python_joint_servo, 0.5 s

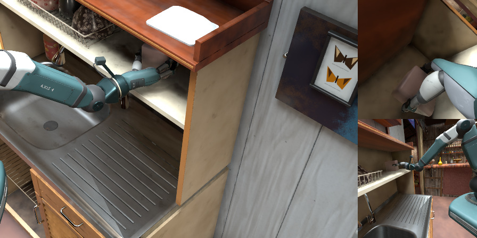R joints -34 14 118 -47 90, 573 384 1230, 33 94 7, 94 -33 5, 86, tips 13 -3 125, 21 97 125, 4 98 126. Torso joints 606. Camera 537 -690 1994, 8 72 -68, 100 -4 7
arm.servo_j([-0.590, 0.253, 2.058, -0.825, 1.576])
arm.gripper.move(0.086)
arm.move_thumb(0.013, -0.003, 0.125)
arm.move_index(0.021, 0.097, 0.125)
arm.move_middle(0.004, 0.098, 0.126)
torso.move(0.606)

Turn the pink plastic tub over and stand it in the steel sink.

arm.servo_j([-0.562, 0.174, 2.162, -0.849, 1.575])
arm.gripper.move(0.071)
arm.move_thumb(0.016, 0.032, 0.126)
arm.move_index(0.020, 0.063, 0.124)
arm.move_middle(0.005, 0.080, 0.124)
